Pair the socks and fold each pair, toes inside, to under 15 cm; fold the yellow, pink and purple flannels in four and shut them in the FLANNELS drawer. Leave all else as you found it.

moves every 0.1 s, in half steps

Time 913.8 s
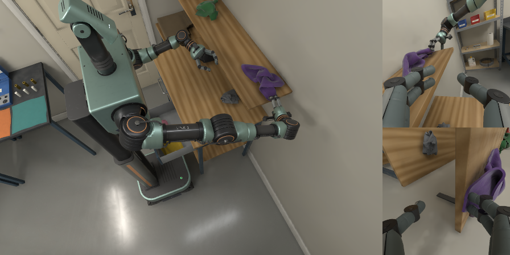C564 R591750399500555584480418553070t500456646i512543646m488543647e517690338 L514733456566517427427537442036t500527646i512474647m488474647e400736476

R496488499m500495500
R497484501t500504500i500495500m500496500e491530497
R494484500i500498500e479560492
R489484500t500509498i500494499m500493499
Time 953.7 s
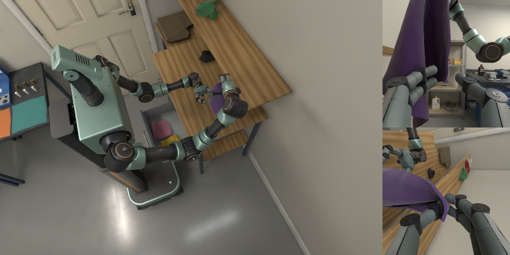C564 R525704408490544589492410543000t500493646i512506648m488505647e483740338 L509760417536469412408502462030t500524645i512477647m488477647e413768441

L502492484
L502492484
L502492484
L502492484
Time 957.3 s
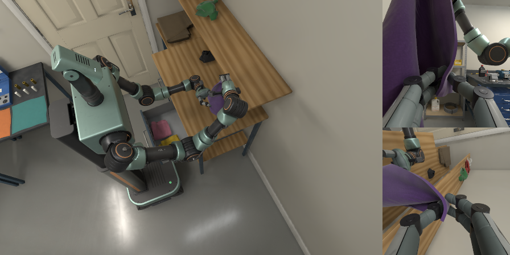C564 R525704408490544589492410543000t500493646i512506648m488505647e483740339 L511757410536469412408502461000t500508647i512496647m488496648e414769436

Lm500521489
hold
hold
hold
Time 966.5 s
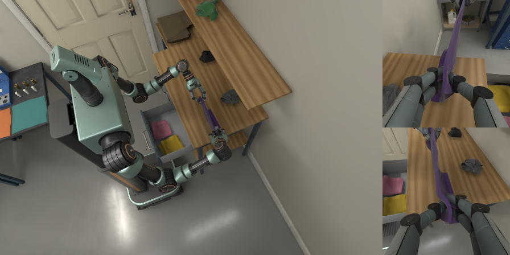C564 R518784381494566575597486520000t500494646i512506648m488505647e452771310 L499785434544566439413514452000t500508646i512496647m488497648e403772444

L500500500
R498498499
hold
hold
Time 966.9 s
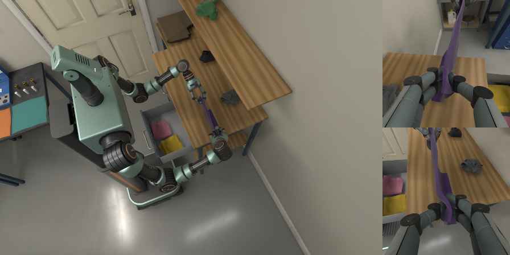C564 R519785381494566575597487520000t500494646i512506648m488505647e452771310 L499785434544566439413513452000t500508646i512496647m488497648e403772444

hold
hold
hold
hold
R489510496 L488510498
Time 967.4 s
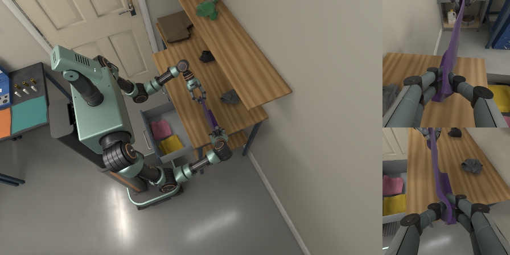C564 R519785381494566575597486520000t500494646i512506648m488505647e452771310 L499785434544566439413513452000t500508646i512496647m488497648e403772444

R479522494 L481522495
R475528493 L474528495
R474528495 L474526495
R477528493 L474528495
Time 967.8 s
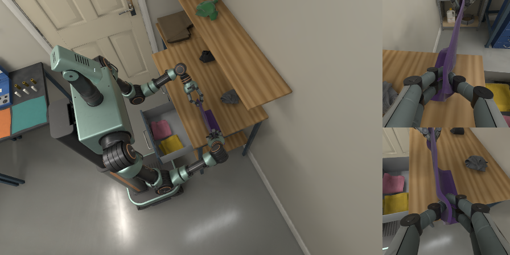C564 R514791380494566575597487520000t500494646i512506648m488505647e447773308 L494791433544566439413513452000t500508646i512496647m488497648e397774442

R475528493 L475528493
R477526493 L475526493
R475526493 L475524493
R475526493 L475526493
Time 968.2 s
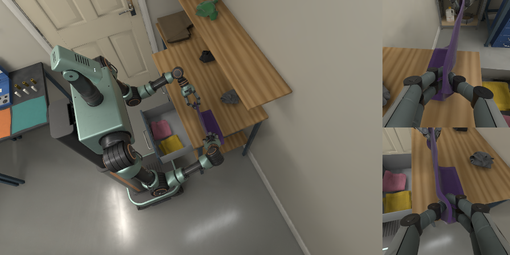C564 R509797379494566575597487520000t500494646i512506648m488505647e441775306 L489797432544566439413513452000t500508646i512496647m488497648e391776441

R475526493 L475526493
R475526493 L477526493
R475528493 L476526495
R477526493 L474526495
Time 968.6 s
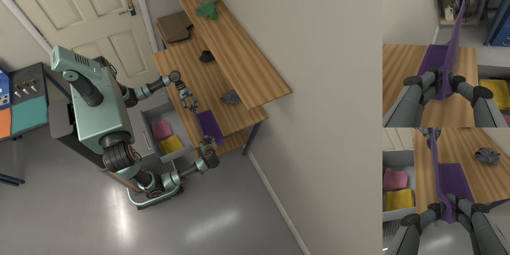C564 R504803377494566575597486520000t500494646i512506648m488505647e435776304 L485803430544566439413513452000t500508646i512496647m488497648e386777439

R475526493 L475524493
R475526493 L475526493
R477524493 L477524493
R485514494 L486514497
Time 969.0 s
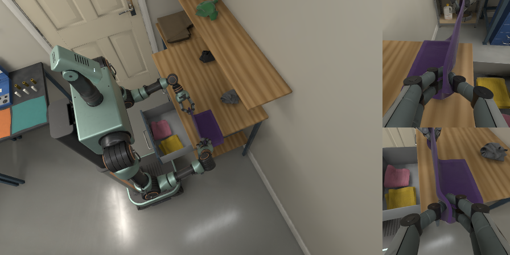C564 R500809376494566575597487520000t500494646i512506648m488505647e430776303 L480808429544566439413513452000t500508646i512496647m488497648e380778438

R494504498 L494504498
L498500499
hold
hold
hold
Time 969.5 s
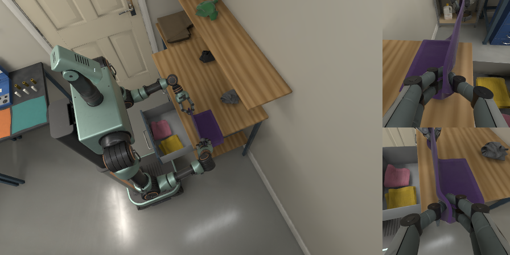C564 R500809376494566575597487520000t500494646i512506648m488505647e430776302 L480809429544566439413513452000t500508646i512496647m488497648e380778437

hold
hold
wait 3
R511502506499502504500 L511502506499498502500
R524506511498502506500 L524506511498498506500
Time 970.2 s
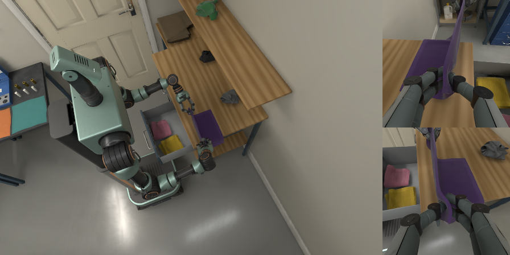C564 R501809377493566575597488519000t500494646i512506648m488505647e430776303 L481809430544566439414512451000t500508646i512496647m488497648e381778438

R531510514497502507500 L531508514495498507500
R531510514497504507500 L531508514495498507500
R529508513497504507500 L530508516497496507500
R527510512497504507500 L527508512497496507500
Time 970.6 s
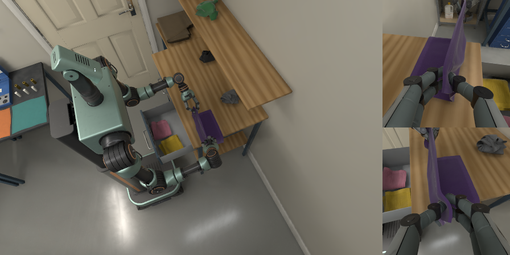C564 R508812380491567573598494518000t500494646i512506648m488505647e437776309 L488812433541567438414506449000t500508646i512496647m488497648e389777440

R526514512497504507500 L526514512497496507500
R526520512499504508500 L526520512497496507500
R526522512499504508500 L526522512497496507500
R526524512497504507500 L526524512497496507500
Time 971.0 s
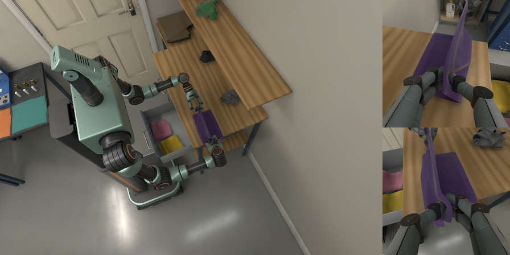C564 R514816382489567573599500515000t500494646i512506648m488505647e444774313 L494816435539568437415500447000t500508646i512496647m488497648e396775442

R526522512497504507500 L526524512498496506500
R524522509497502507500 L524522511498498506500
R524526509497502507500 L524526509497498507500
R524532509497504507500 L524530509495496509500
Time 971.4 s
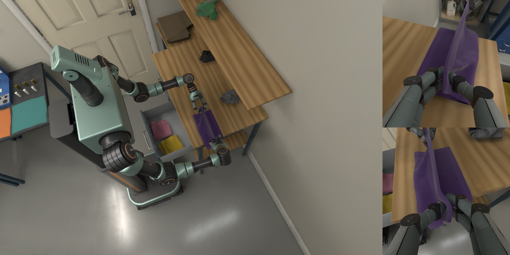C564 R519822385486568572599507513000t500494646i512506648m488505647e451771318 L500822437536568436416494446000t500508646i512496647m488497648e404772444

R526534510496506509500 L524532509495494509500
R522530508496504509500 L522530508497496507500
R513516505 L513518505498498506500
hold
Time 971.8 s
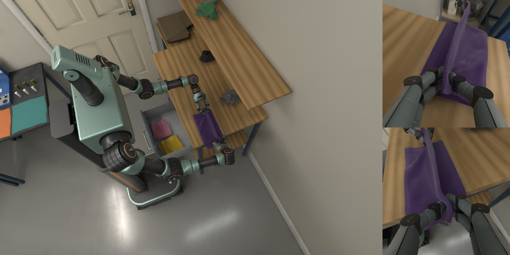C564 R524828386484568571599512511000t500494646i512506648m488505647e458767322 L504828439534568435418488444000t500508646i512496647m488497648e412768447

hold
hold
hold
hold
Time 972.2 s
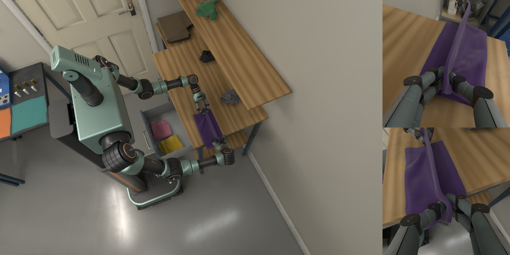C564 R523828386484569571599512511000t500494646i512506648m488505647e458768322 L503827439534568435418488444000t500508646i512496647m488497648e412768447

R500500500 L500500500
R500498500 L500498500
hold
hold
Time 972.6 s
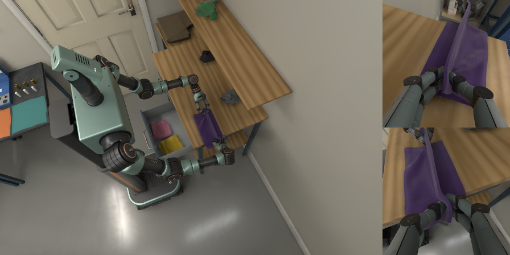C564 R524828386484569571599512511000t500494646i512506648m488505647e459767323 L504827439534568435418488444000t500508646i512496647m488497648e412767447

R498498499 L498498499
hold
R502498501 L502500501
R506500502 L506500502
R507502503 L507500503
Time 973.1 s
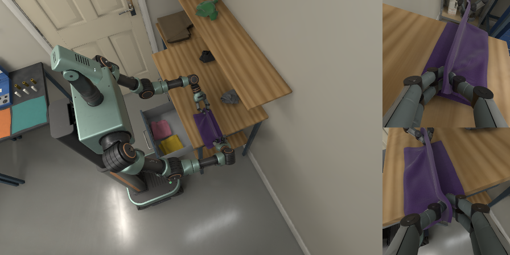C564 R524828386484569571599512511000t500494646i512506648m488505647e460767323 L505828439534568435418488444000t500508646i512496647m488497648e414767447

R507502503 L509500504
R506500502 L505500504
hold
R498498499
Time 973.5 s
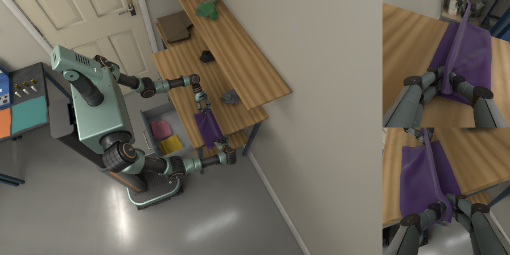C564 R526829387484569571599512511000t500494646i512506648m488505647e462765324 L506828440534568435418488444000t500508646i512496647m488497648e415765448

L498498499
hold
hold
R500498500t500520488i500483491m500485492 L500498500t500479488i500515492m500516491
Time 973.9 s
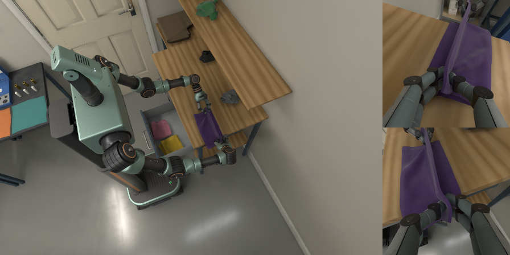C564 R526829387484569571599512511000t500494646i512506648m488505647e462765324 L506828440534568435418488444000t500508646i512496647m488497648e416765448

R502498501t500504495i500498496m500500497 L502498501t500495495i500500497m500500497
R504498501t500485499i500515499m500516500 L502498501t500514499i500484500m500485499
Rt500480500i500516499m500517500 L502498501t500520500i500481500m500479500
R502498501t500478501i500521500m500521500 L502498501t500521501i500478501m500478500
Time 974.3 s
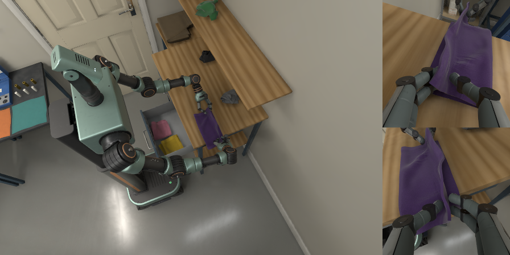C564 R527829387484569571599512511016t500483645i512515646m488516646e463765325 L507829440534568435418488444015t500518645i512485646m488486646e417765448

R502498501t500488500i500513500m500512500 L502498501t500511500i500487500m500486500
R502498501t500496500i500507500 L502498501m500494500
R502500501 L502498501
R502500501 L504498501
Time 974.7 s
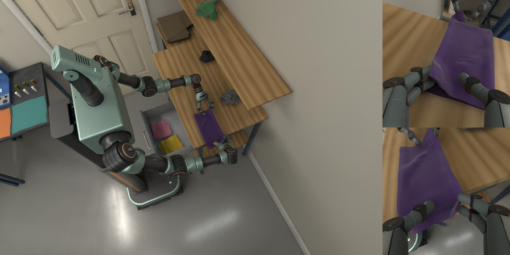C564 R528829388484569571599512511039t500471645i512528646m488527646e464764325 L508829441534568435418488444039t500529645i512473646m488473646e418764449

R502498501
R502498501 L502498501t500499500
R502498501 L502498501
Ri500499500
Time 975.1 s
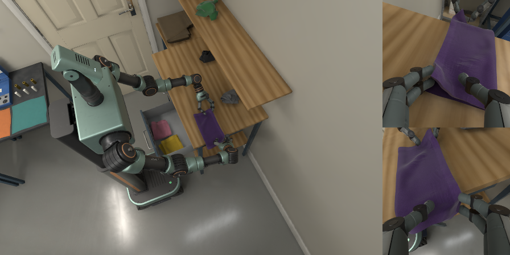C564 R529829388484569571599512511039t500472645i512528646m488527646e465763326 L509829441534568435418488444039t500529645i512472646m488473647e419763449

hold
hold
R498496499
L496498499
R498496499
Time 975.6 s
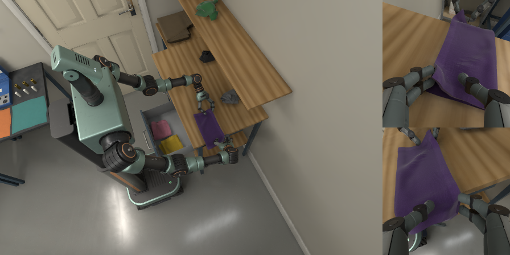C564 R529829388484569571599512511039t500472645i512527646m488527646e465762326 L509829441534568435418488444038t500528645i512472646m488473647e419763449

R496496499 L496498499
hold
hold
hold
R502496488 L491494514
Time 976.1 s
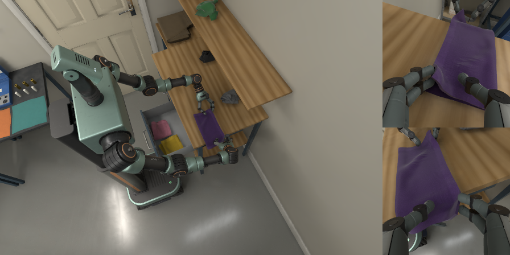C564 R529829388484569571599512511039t500472645i512527646m488527646e465763326 L509829441534568435418488444038t500528645i512472646m488473647e419763449

R507496475 L487492529
R510496467 L483492539
R508496469 L484492537
R508496467 L484492537
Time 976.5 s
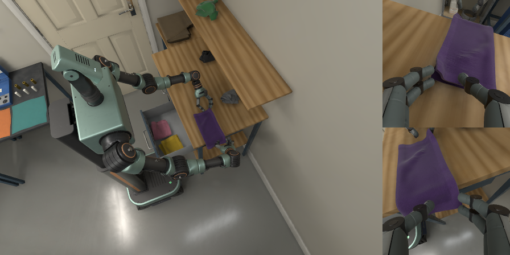C564 R531829382484569571599512511039t500472645i512527646m488527646e467762323 L506828448534568435418488444038t500528645i512472646m488473647e418762453

R509496469 L485488535
R508494473 L482478536
R504496474 L480466535
R502498473 L478458536
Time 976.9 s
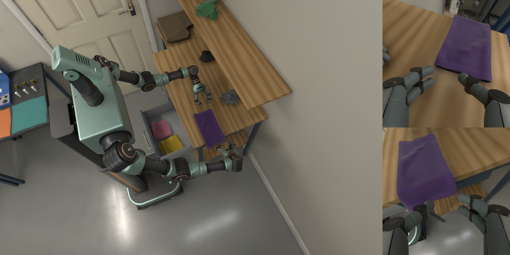C564 R533828376484569571599512511039t500472645i512527646m488527646e468761319 L503824456534568435418488444038t500528645i512472646m488473647e415762457

R501498475 L478458535
R504496474 L480458537
R502498473 L480458537
R503498475 L480458535
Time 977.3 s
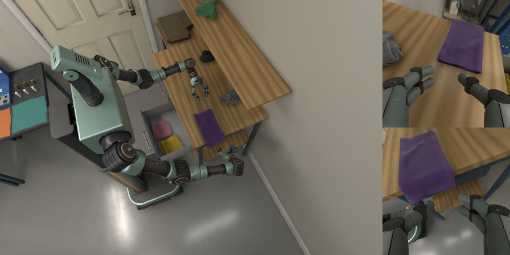C564 R534828371484569571599512511039t500472645i512527646m488527646e469760317 L499815464534568436418488444038t500528645i512472646m488473647e410762462

R501498475 L481460533500500500500
L488472521
R498498493 L493488506
hold
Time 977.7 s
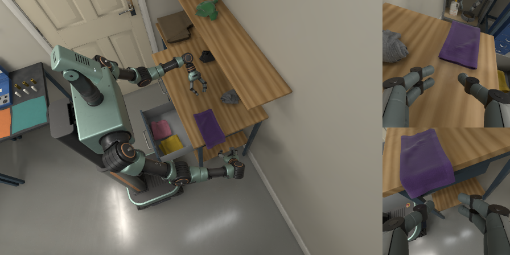C564 R534828367484569571599512511039t500472645i512527646m488527646e470760315 L497810468534568436418488444038t500528645i512472646m488473647e408762466

hold
hold
hold
R496498500
hold
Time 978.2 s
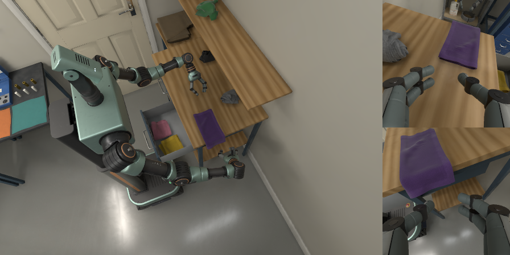C564 R534829367484569571599512511039t500472645i512527646m488527646e470760315 L497810468534568435418488444038t500528645i512472646m488473647e408762466

hold
hold
R494500500504494489500t500491500i500509500m500509500
R491502501507488475500t500483500i500517500m500517500
R490504498507486471500t500480500i500521500m500520500
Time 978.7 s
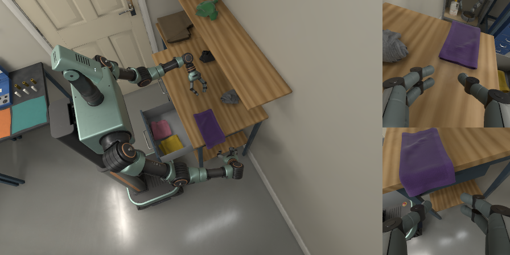C564 R534829368487568572599503515054t500464646i512534647m488535647e467762314 L497810468534568435418488444038t500528645i512472646m488473647e408762466

R490504498507484471500i500515500
R492504499509484469500
R491504501509484469500
R491504501507484471500
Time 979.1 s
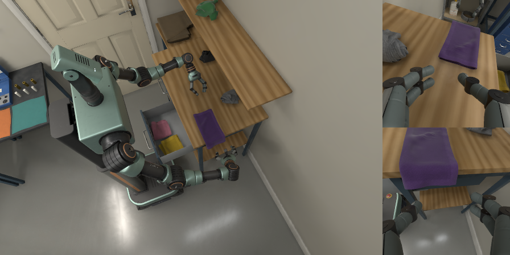C564 R533830368493566575595480526081t500450645i512549647m488548646e462765311 L497810468534568435418488444038t500528645i512472646m488473647e408762466

R492504499507484471500
R492504499508484469500
R492506499509486471500
R492504499509484469500
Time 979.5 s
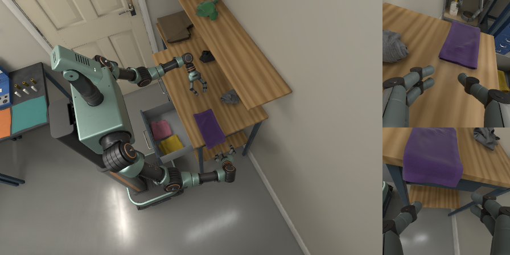C564 R531832368499563578584459535082t500450645i512549647m488549646e458767310 L497810468534568435418488444038t500528645i512472646m488473647e408762466

R492504499507484471500
R491504501508484469500
R491506501509484471500
R492506499507484471500
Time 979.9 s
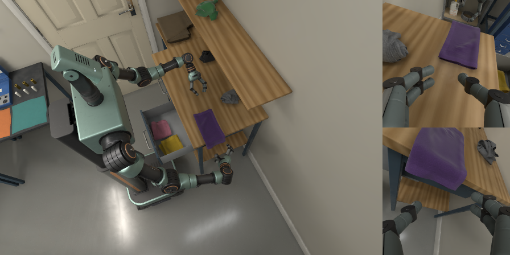C564 R530833368502558581569440541082t500450645i512549647m488549646e456769308 L497810468534568435418488444038t500528645i512472646m488473647e408762466

R494504500507486471500
R491504501509486469500
R492506499509484469500
R492506499507484471500
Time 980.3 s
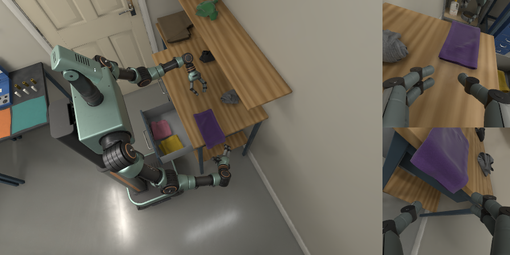C564 R529835368505552585549424543082t500450645i512549647m488549646e454769308 L497810468534568435418488444038t500528645i512472646m488473647e408762466

R494504500507484471500
R491504501507484471500
R491504501508484469500
R491504501508484469500
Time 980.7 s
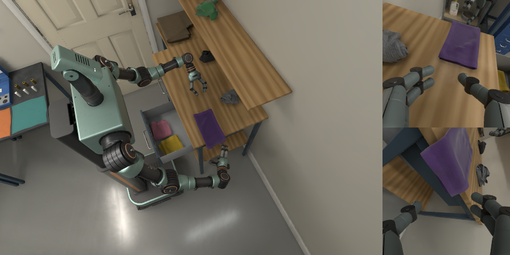C564 R528836369506547588526414544082t500450645i512549647m488549646e455769308 L497810468534568435418488444038t500528645i512472646m488473647e408762466

R494504500507484471500
R494504500507484471500
R494504500509484471500
R491504501509484471500
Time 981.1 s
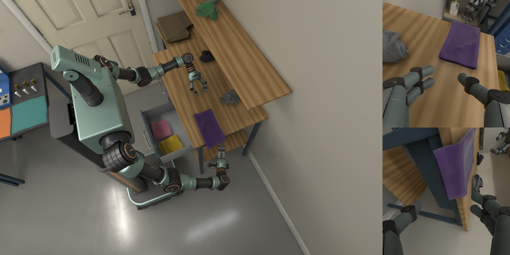C564 R526837369505540591502408540082t500450645i512549647m488549646e459767310 L497810468534568435418488444038t500528645i512472646m488473647e408762466

R492504504507486471500
R489506513503492482500
R486508525
R486508531501498498500
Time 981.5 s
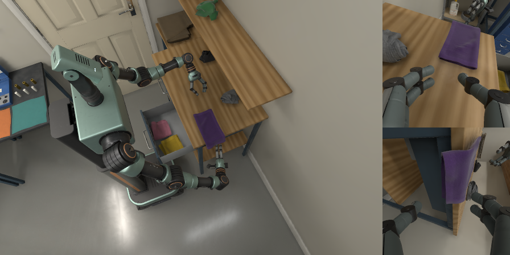C564 R525839371504537593487408537082t500450645i512549647m488549646e461766313 L497810468534568435418488444038t500528645i512472646m488473647e408762466

R485508533
R486508531500500500500
R485508533
R485502533
